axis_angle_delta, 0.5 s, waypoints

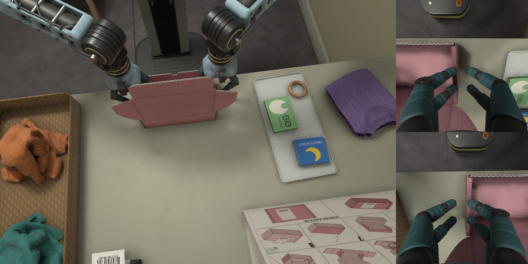R 507 -86 866, -1 0 -100, 0 100 0, 19, tips 18 -17 131, 19 18 131, -19 17 131, -19 -18 132. L 508 153 864, 0 0 -100, 0 100 0, 18, tips 19 17 131, 19 -17 131, -19 -17 131, -19 17 131. Base. Camera 865 67 1507, -33 2 -94, 12 99 -2

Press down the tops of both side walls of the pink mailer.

right position: -0.1 0.0 -1.7; rotation: 0.77 -0.62 -0.15 0.1; gripper: 1.9; thumb: 0.0 0.0 0.1; index: 0.0 0.0 0.0; middle: 0.0 0.0 0.0; ring: 0.0 0.1 0.0
left position: -0.1 0.0 -1.6; rotation: 0.91 -0.40 0.11 0.2; gripper: 1.8; thumb: 0.0 0.0 0.0; index: 0.0 -0.1 0.0; middle: 0.0 -0.1 0.0; ring: 0.0 0.0 0.0
base: 0.0 0.0 0.0
